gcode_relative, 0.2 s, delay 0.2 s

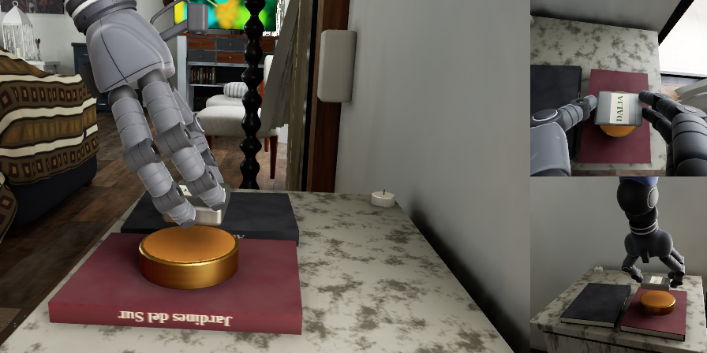R 366 -765 106, 31 -39 -86, -71 -70 6, 71, tips 0 -47 177, 15 42 178, -15 50 178. Camera 99 -1130 238, 67 69 -26, 72 -69 4

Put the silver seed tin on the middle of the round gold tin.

G91 G1 X-5.0 Y2.0 Z-11.7 A0.0 B0.0 C0.0 S56.3
